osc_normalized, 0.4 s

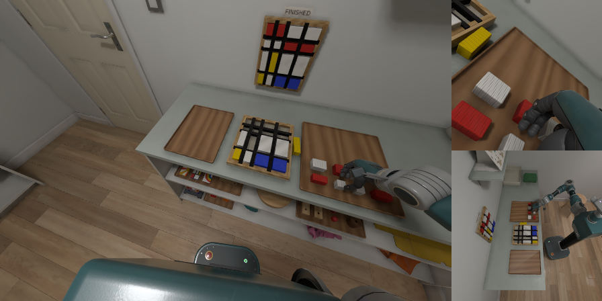R 395 -391 58, -1 0 -100, 98 -19 -1, 32, tips 15 23 124, 24 71 125, 6 70 125, -10 40 66, -21 39 59. Base. Camera 123 3 554, 58 7 -81, 12 -99 0

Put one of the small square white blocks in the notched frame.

[-0.006, -0.011, -0.020, 0.000, 0.000, 0.000, 0.32, 0.000, 0.000, 0.000, 0.000, 0.000, 0.000, 0.000, 0.000, 0.000, 0.000, 0.000, 0.000, 0.000, 0.000, 0.000, 0.000, 0.000, 0.000]
